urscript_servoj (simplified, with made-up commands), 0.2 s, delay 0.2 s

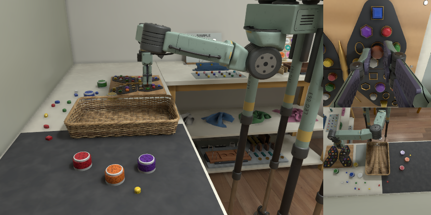R joints 24 101 94 88 79 87 85, 440 -523 53, 1 0 -100, 28 96 0, 20. Torso joints 609. Base. Camera 868 635 437, -37 -84 -40, -92 40 0
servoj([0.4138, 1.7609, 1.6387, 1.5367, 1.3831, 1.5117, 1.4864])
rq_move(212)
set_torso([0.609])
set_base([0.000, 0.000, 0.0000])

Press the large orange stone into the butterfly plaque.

servoj([0.4093, 1.7460, 1.6521, 1.5443, 1.3977, 1.4970, 1.4844])
rq_move(254)
set_base([0.000, 0.000, -0.0001])
